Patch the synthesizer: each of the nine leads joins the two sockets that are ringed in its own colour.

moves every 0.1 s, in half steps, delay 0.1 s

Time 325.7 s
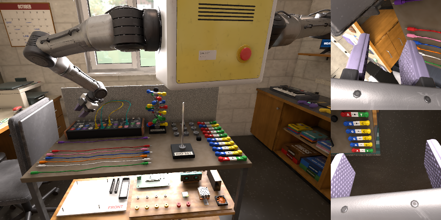C522 R612522505500600500597500524094e672488452 L375595474429571496560556443041e386508419

L456518483472528509500e498518487
L459518486473528511500e498516484
L460520487473528511500e500516489
L460522484473528511500e501516496
L460524487472528509500e501518490
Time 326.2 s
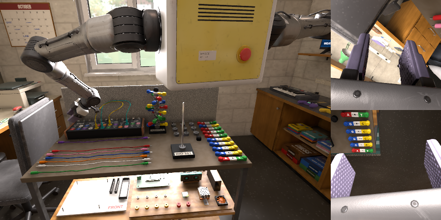C522 R612522505500600500597500524094e672488452 L364600471422563498537543418041e385512416

L461526488472528509500e503522491
L464530488473528511500
L467530488473528511500
L470534491472528509500e506526497
L473538491472528509500
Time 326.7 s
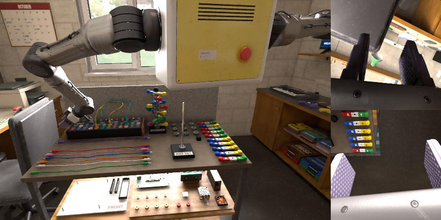C522 R612522505500600500597500524094e672488452 L354607467417555504511523403041e386517415

L474544489473528511500
L476548491475528509500e513538501
L479552494483520506500
L484552491492508503500
L493534496497502500500
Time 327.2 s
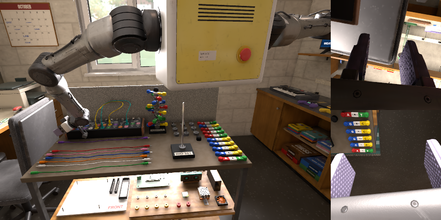C522 R612522505500600500597500524094e672488452 L347620465414550512487500401041e390529417

hold
hold
hold
L500524500
L500548500
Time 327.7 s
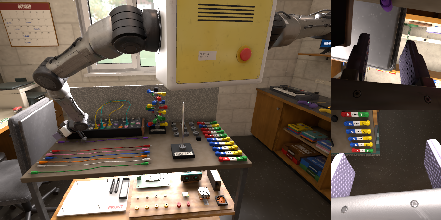C522 R612522505500600500597500524094e672488452 L346623465414550512486500401041e391530417

L503556500
L503542500
L500522500
L499508499
hold
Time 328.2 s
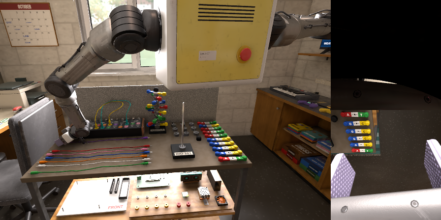C522 R612522505500600500597500524094e672488452 L346633465414550512486500401041e397539420

L499504499500502500460
hold
L499504499500500500500
hold
hold
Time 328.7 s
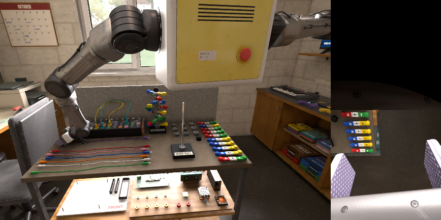C522 R612522505500600500597500524094e672488452 L346633465414550512486500401031e397539420

hold
hold
hold
hold
hold
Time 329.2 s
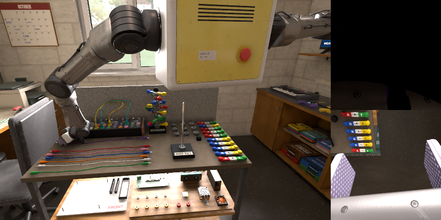C522 R612522505500600500597500524094e672488452 L346633465414550512486500401010e397539420

L507474501501496496500
L513448501505492491500
L513436504512486484500
L513444507518480478500
L516454509521476475500e474450478
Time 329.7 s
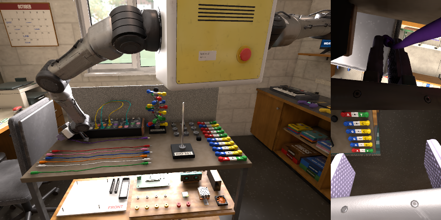C522 R612522505500600500597500524094e672488452 L348625465417554510492505400010e391531416

L516458509520476473500
L514460511519476474500
L514460511519476474500
L519462512519476474500
L519464512520476473500
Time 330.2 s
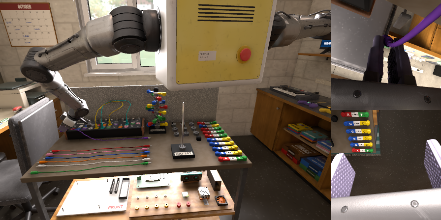C522 R612522505500600500597500524094e672488452 L353614467430571504516521404010e385520410

L517466514522476474500
L517466514521476475500
L519468515519478474500
L519468515519478474500
L520470516519476474500
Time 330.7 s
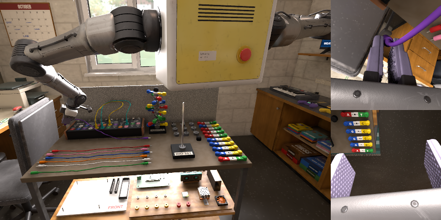C522 R612522505500600500597500524094e672488452 L357605471448585505542531414010e382514405

L523472516519476474500
L522474518520476473500
L523474516520476473500
L520474516519476474500
L523476516519476474500
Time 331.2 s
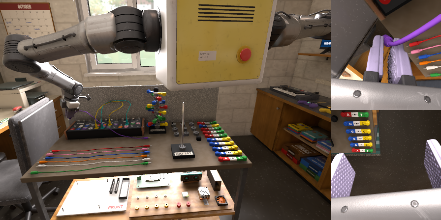C522 R612522505500600500597500524094e672488452 L363597475468594512566531432010e381511400

L523478516521476475500
L522480515521476475500
L525484518519478474500e498490487
L526490519520478473500e498492493
L525500518520476473500
